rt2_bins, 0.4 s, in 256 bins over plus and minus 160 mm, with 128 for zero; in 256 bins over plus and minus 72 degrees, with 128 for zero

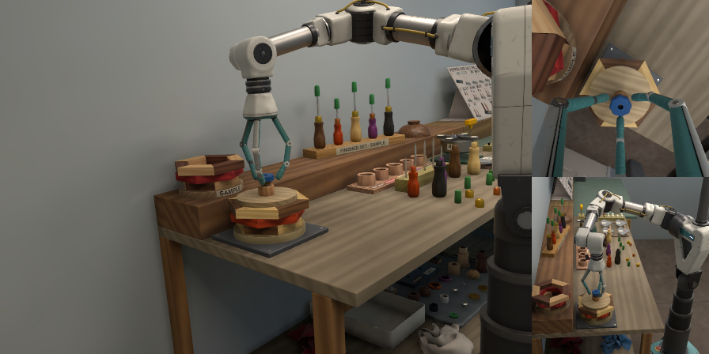R 557 -62 153, 0 0 -100, -94 34 0, 49, tips 0 -31 199, 27 16 199, -27 15 199. Base. Camera 78 956 403, 41 -88 -22, -91 -41 -7

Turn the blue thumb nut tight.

0 128 128 128 128 127 208 182 128 128 129 128 128 128 127 129 129 128 128 128
